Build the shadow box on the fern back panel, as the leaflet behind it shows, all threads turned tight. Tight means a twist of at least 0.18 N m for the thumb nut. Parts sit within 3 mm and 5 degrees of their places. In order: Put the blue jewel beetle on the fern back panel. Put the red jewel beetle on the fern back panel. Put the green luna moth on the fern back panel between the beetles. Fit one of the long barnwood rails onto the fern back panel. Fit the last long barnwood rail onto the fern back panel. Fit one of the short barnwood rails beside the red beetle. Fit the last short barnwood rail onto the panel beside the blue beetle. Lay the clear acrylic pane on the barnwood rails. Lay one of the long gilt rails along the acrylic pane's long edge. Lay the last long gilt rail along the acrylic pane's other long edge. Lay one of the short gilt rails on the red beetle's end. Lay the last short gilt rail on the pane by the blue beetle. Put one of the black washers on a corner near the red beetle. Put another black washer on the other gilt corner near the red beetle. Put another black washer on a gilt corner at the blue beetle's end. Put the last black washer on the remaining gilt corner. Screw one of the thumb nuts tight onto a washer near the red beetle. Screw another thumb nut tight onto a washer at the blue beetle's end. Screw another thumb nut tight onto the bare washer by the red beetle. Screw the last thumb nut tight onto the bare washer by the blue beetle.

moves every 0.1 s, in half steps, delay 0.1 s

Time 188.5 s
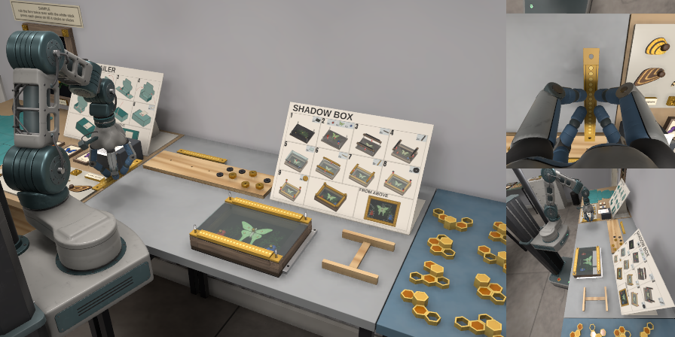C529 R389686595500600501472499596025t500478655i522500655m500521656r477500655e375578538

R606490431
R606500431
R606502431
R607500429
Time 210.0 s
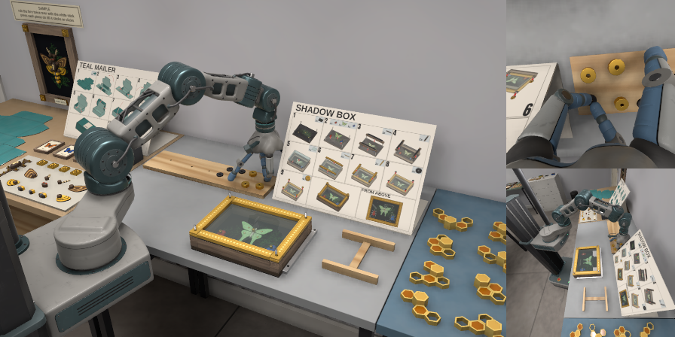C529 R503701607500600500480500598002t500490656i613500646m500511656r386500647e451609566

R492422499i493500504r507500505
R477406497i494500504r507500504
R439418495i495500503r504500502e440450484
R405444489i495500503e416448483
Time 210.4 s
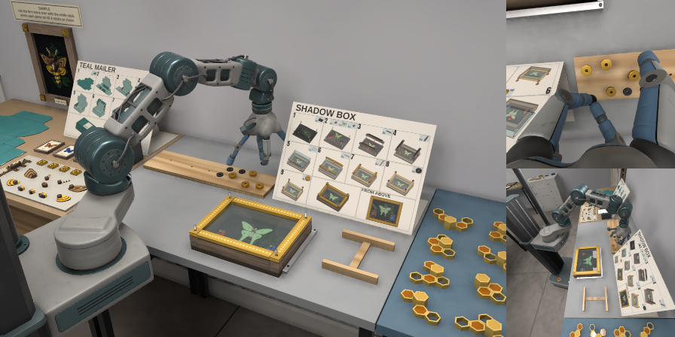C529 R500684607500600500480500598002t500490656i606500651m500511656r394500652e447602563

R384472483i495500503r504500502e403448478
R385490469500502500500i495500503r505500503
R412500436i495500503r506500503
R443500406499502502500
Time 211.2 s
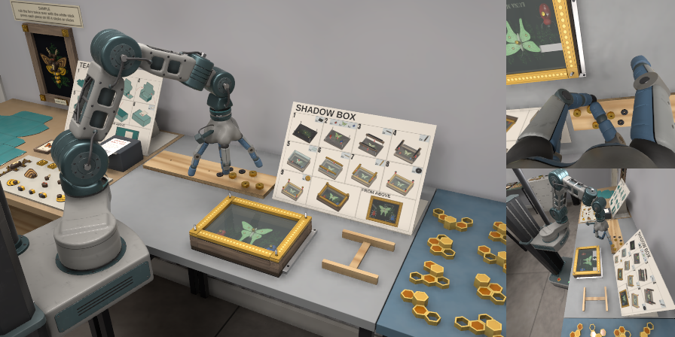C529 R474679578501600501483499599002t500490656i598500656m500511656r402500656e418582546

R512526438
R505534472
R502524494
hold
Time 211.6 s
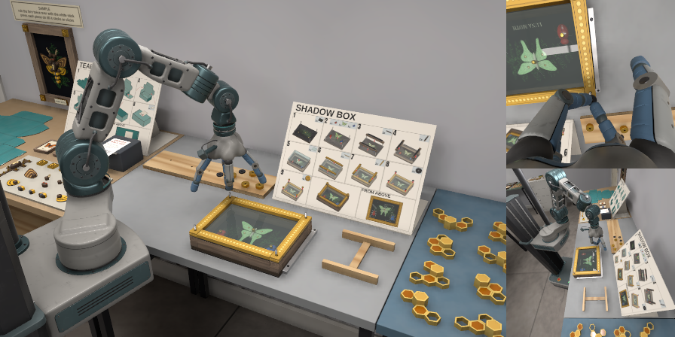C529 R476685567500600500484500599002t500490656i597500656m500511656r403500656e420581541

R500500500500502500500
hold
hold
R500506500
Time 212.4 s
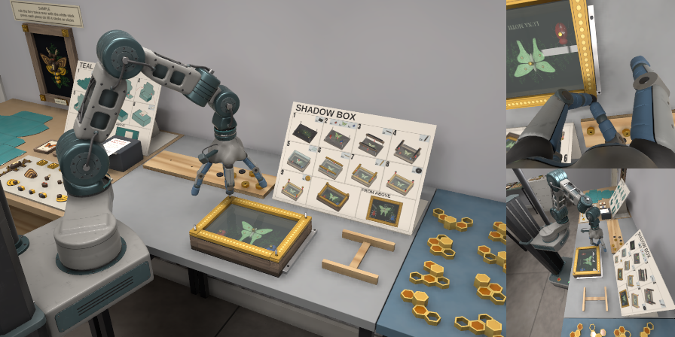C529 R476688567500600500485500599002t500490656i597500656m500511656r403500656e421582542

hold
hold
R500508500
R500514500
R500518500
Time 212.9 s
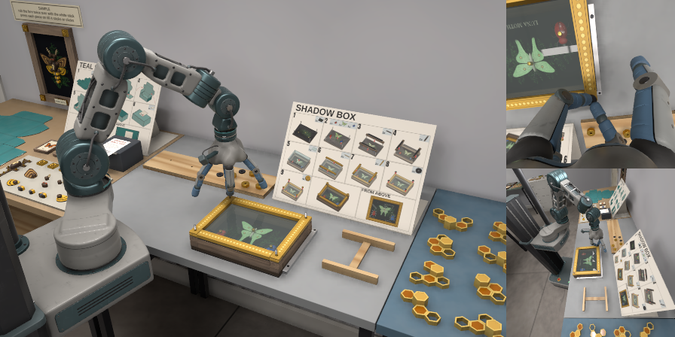C529 R476689567500600500485500599002t500490656i597500656m500511656r403500656e422582542

R500514500
R498510499
hold
hold
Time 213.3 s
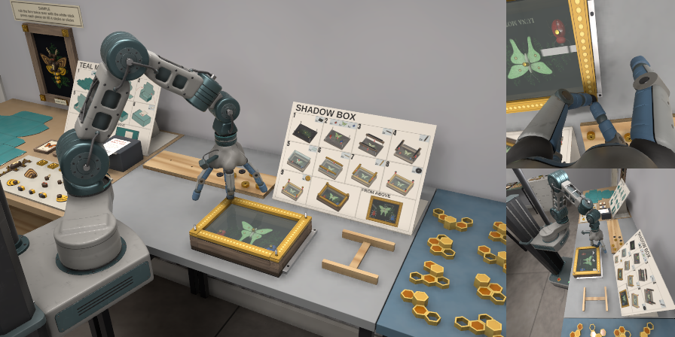C529 R476692567500600500485500599002t500490656i597500656m500511656r403500656e423583543

hold
R500500500t500506496i503500499m500489494r498500499
R500498500t500498499i513500493m500498498r487500493
Rt500489501i515500491m500509501r485500491
R500496500t500486501i523500484m500513501r477500484
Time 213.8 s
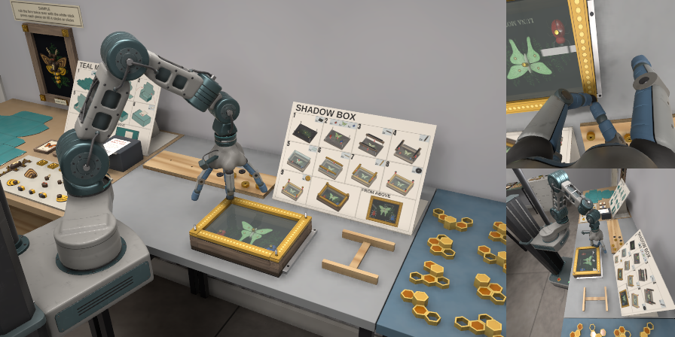C529 R476692567500600500485500599003t500490656i601500655m500511656r400500655e423583543

R500478500t500488502m500513502r483500487
R500458506500498500500m500507501r488500490e479492494
R493452538500494500500e476496505
R486460572500490500500i502500498e483504521
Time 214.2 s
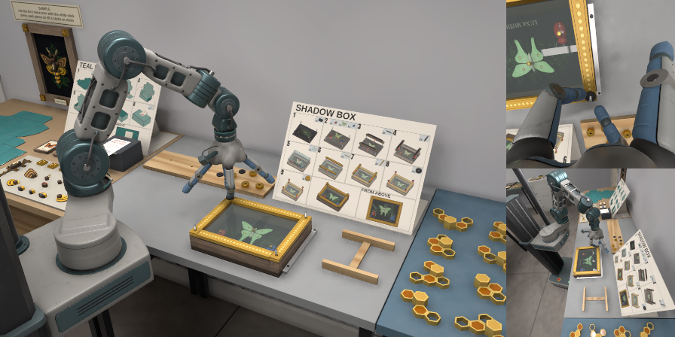C529 R476687567500600500484500599029t500476658i622500640m500524658r378500640e421582542

R481476600500484500500
R478492612500482500500
R477498616500482500500
R475500615500484500500
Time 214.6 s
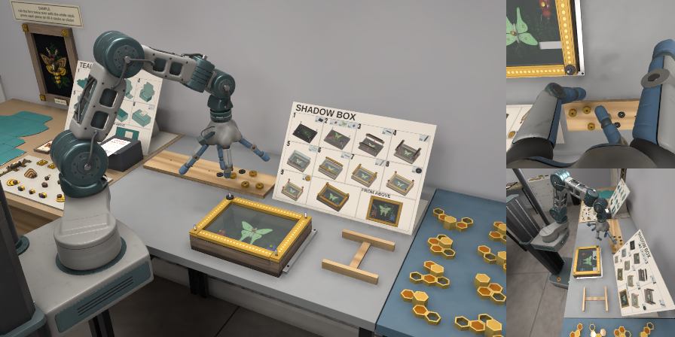C529 R471681589500600500473500596029t500475658i624500638m500524658r376500638e420585552

R476502611502484501500
R479508606502484501500
R482524592502486501500
R487538570503488499500
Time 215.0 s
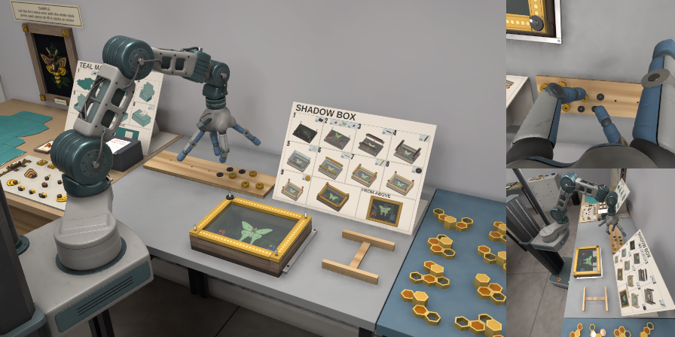C529 R467682610500600499463500593030t500475658i624500638m500524658r376500638e422590561

R493544538
R499540513
R502524501500500500500
R501508498
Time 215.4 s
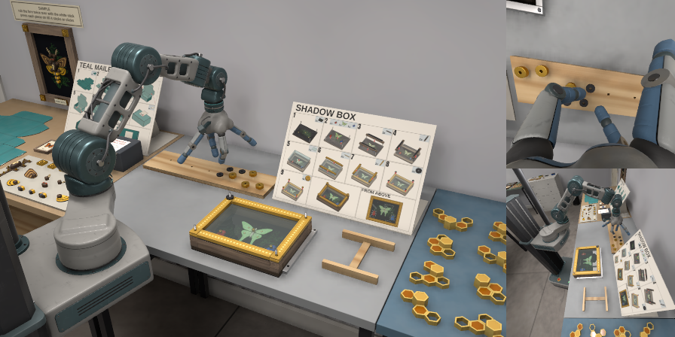C529 R465690620500600500458500591030t500475658i624500638m500524658r376500638e424596568

hold
hold
R500518500e497512503
R500536500
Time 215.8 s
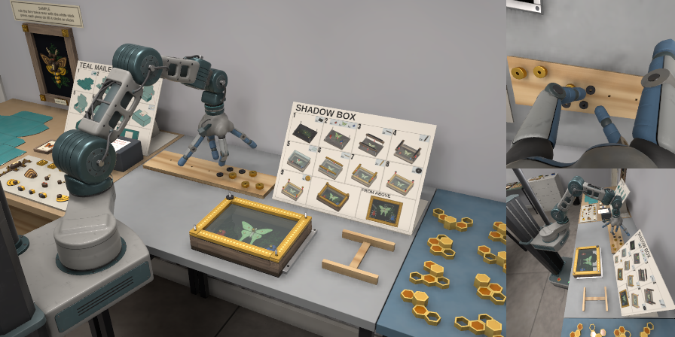C529 R465691619500600500458500591030t500475658i624500638m500524658r376500638e424596568

R501544498
R501540498
R501532498
R498524499
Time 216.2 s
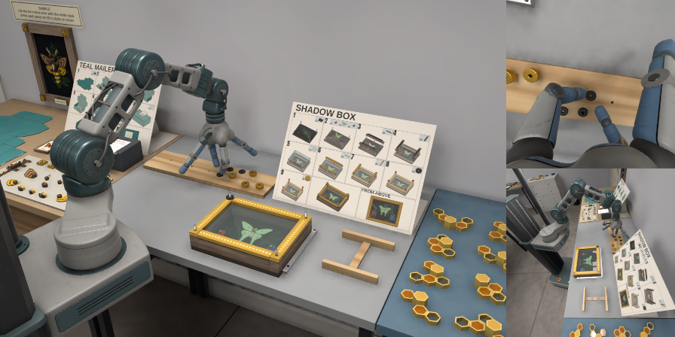C529 R465699619500600500458500591030t500475658i624500638m500524658r376500638e425600570

R500512500
hold
hold
R500500500t500506500m500495500
R500502500
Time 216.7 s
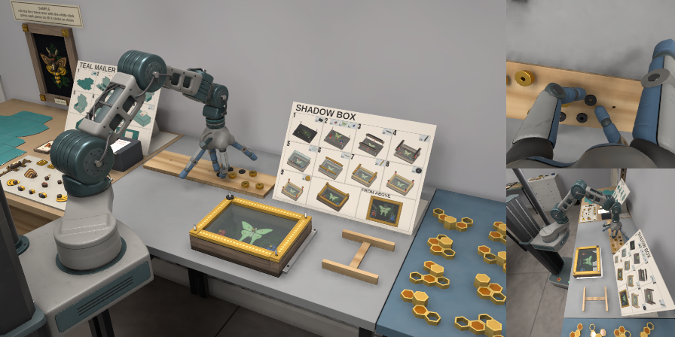C529 R465703619500600500458500591030t500475658i624500638m500524658r376500638e426601571

Rt500506500m500495500
Rt500506500m500494500
Rt500506500m500495500
Rt500506500m500494500
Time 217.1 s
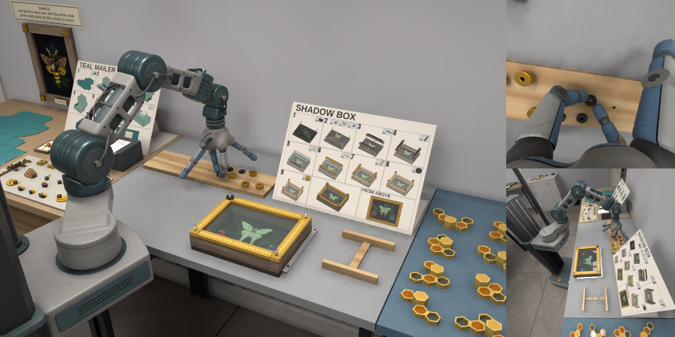C529 R465703619500600500458500591017t500482658i624500638m500519658r376500638e426602571

Rt500503498m500495497r501500501
Rt500504497i498500502m500491495r502500502
Ri496500504m500492495r504500503
Rt500506498i495500505m500492497r505500504
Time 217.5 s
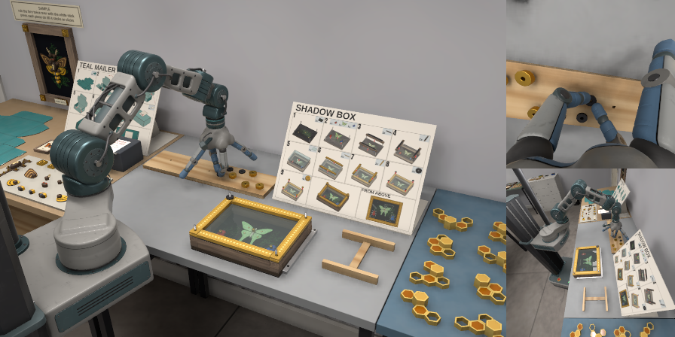C529 R465703619500600500458500591008t500487657i624500639m500514656r377500638e426601571

Ri494500505m500492497r506500505
Rt500506497i495500504m500491496r505500504
R500496500t500507497i495500504m500490495r505500504
R500488500t500507496i494500505m500489494r507500505
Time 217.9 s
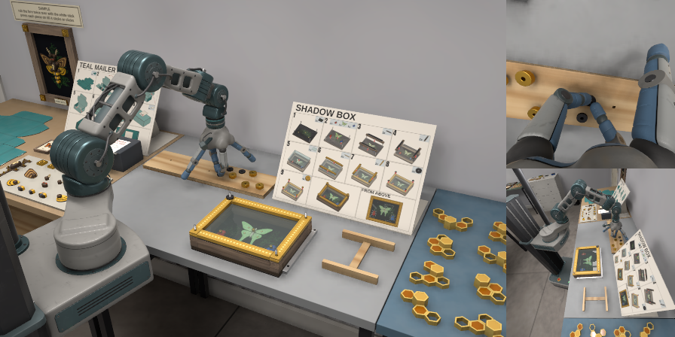C529 R465703619500600500458500591004t500489657i617500644m500512656r383500643e426601571

R500466500t500508496i493500505m500487493r507500505
R500444496r507500505
R498422478r507500505
R495412453i496500502r507500504
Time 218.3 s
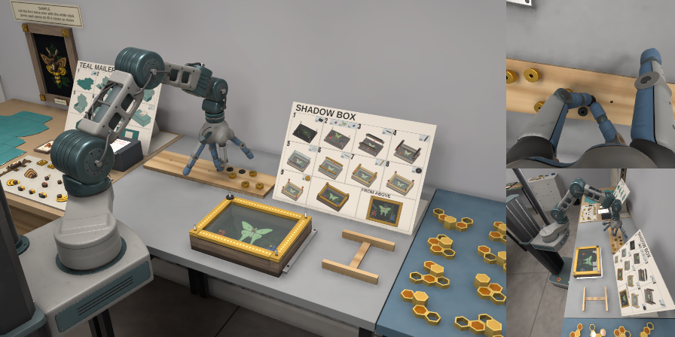C529 R465696619500600500458500591004t500489656i610500649m500512656r390500649e424598569

R490434414i496500502r508500504
R486466384i495500503r507500504
R485488371499502502500i494500503r506500503e454456423
R485496367
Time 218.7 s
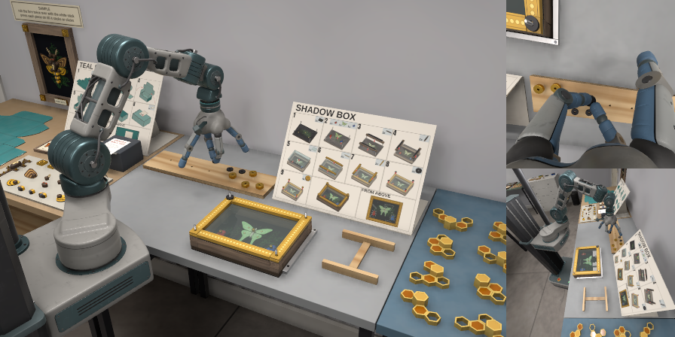C529 R463683603500600500458500591004t500489656i606500652m500512656r398500654e417586556

R483500366
R485502367i496500502
R485502367
R483500366
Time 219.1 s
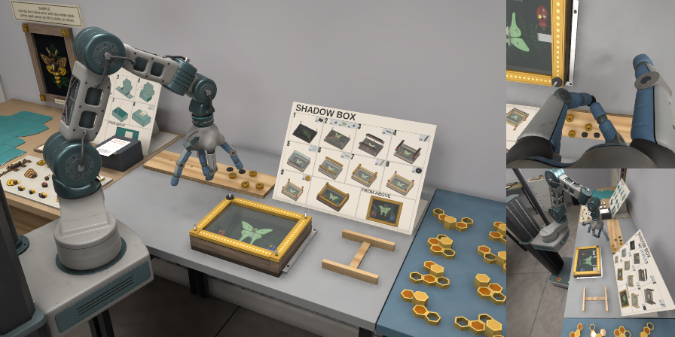C529 R460682575500600501459499591004t500489656i601500654m500512656r402500655e408579541

R485500367498502499500
R485502367
R486504376
R487506389
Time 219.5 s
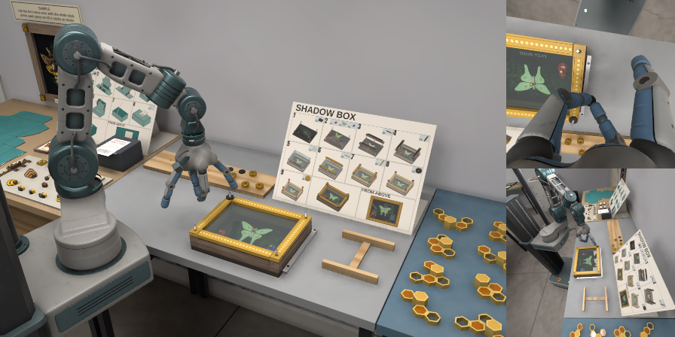C529 R457682547501600501460499591004t500489656i598500656m500512656r402500655e400575531

R492512419
R494518450
R499514476
R501506492
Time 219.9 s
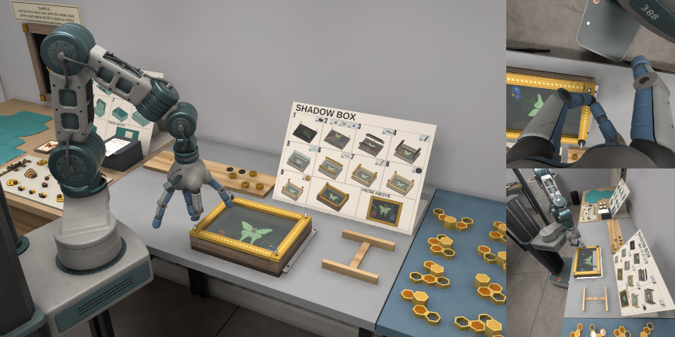C529 R454685530500600501459499591004t500489656i598500656m500512656r402500655e398574528

hold
hold
R498506499
R498512499
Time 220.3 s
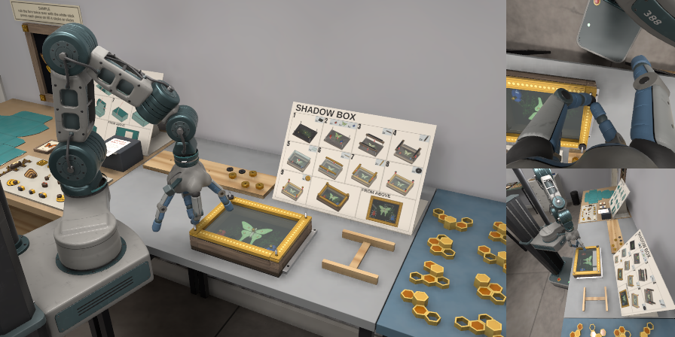C529 R454686528500600500459500591004t500489656i598500656m500512656r402500655e399574528

R498514499
R500512500
hold
R500502500
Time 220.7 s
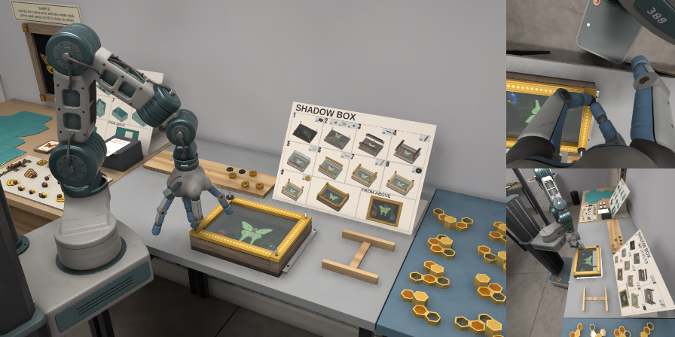C529 R454688528500600500459500591004t500489656i598500656m500512656r402500655e401574528

hold
hold
R500508500
R500514500
R500516500
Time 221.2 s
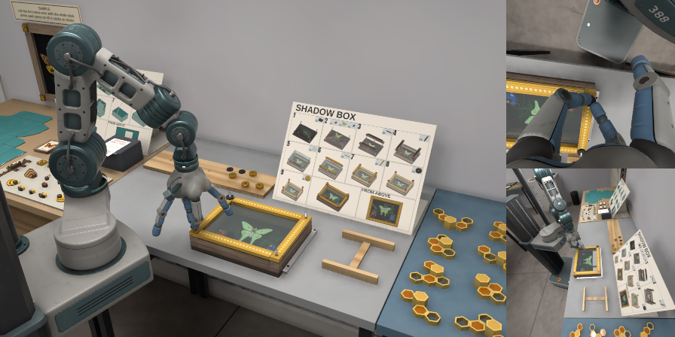C529 R454689528500600500460500591004t500489656i598500656m500512656r402500655e401574528

R500514500
R500510500
hold
hold
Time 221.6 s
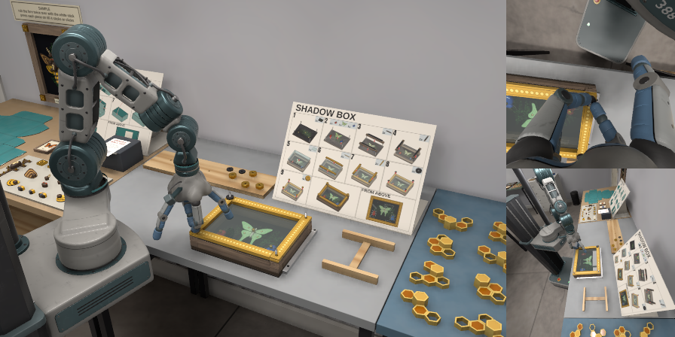C529 R454692528500600500460500591004t500489656i598500656m500512656r402500655e404575528

Ri499500500
R500498500t500503497i506500497m500493495r494500497
Rt500494500i515500491m500504499r485500491
R501496503t500488501i524500484m500512501r480500488
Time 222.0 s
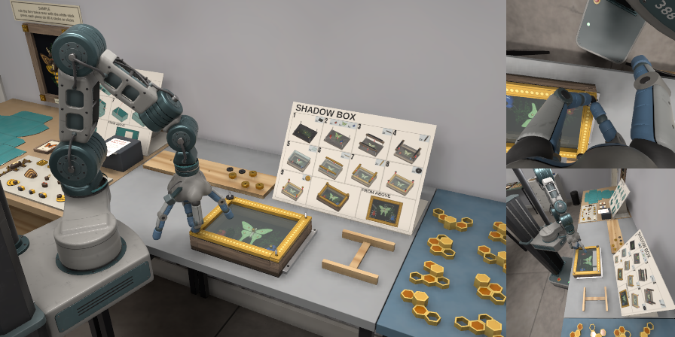C529 R454692528500600500460500591004t500488656i600500654m500512656r400500654e404575528

R503478508t500487502i520500486m500514503r484500489
R507460520t500492501i514500489m500510502r488500491
R519466560500502500500i506500495r491500493
R531484599500506500500
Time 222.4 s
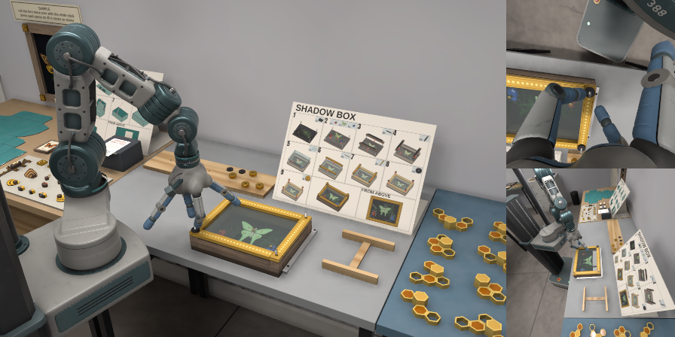C529 R455686532501600500460500592029t500476657i623500639m500524657r381500642e401574529

R537496621499508502500
R539500628502510501500
R539500628503512499500e546528547
R541500629503514499500
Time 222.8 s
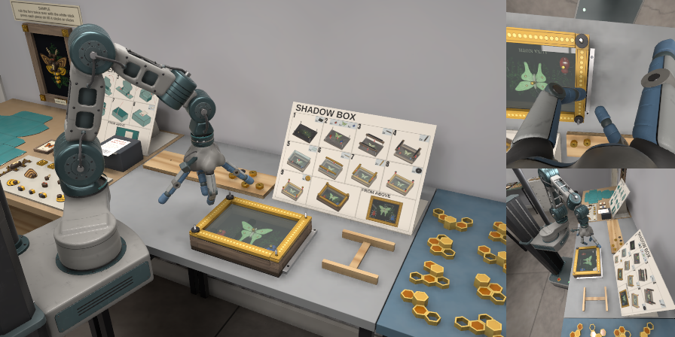C529 R464685560500600499467500594029t500476657i624500638m500524657r376500638e410578537

R538500630503514499500
R542502629503514499500
R541502627502512501500
R539500628502512501500
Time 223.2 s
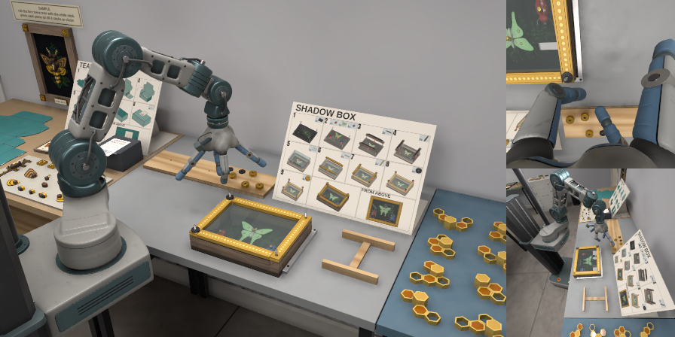C529 R471685584500600499476501597029t500476657i624500638m500524657r376500638e418583547

R541500627503514499500
R542502625503514499500
R539508617503512499500
R534514602503510499500
